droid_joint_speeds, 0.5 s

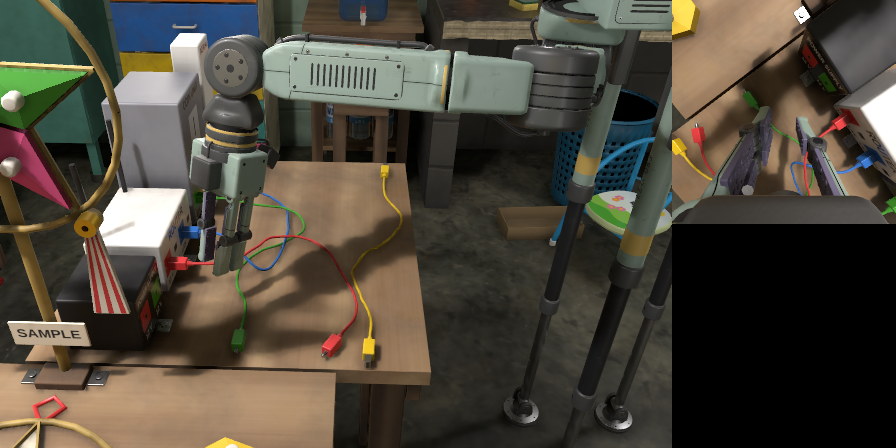R joints -74 105 91 81 -91 -83 -63, 759 362 902, 16 22 -96, 81 -58 0, 29. Torso joints 614. Base. Camera 579 1016 1387, 3 -83 -55, -100 -4 0

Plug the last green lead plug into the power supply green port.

[0.04, -0.04, 0.13, -0.15, 0.07, -0.12, -0.82, 0.76, -0.001, 0.000, 0.000, 0.000]
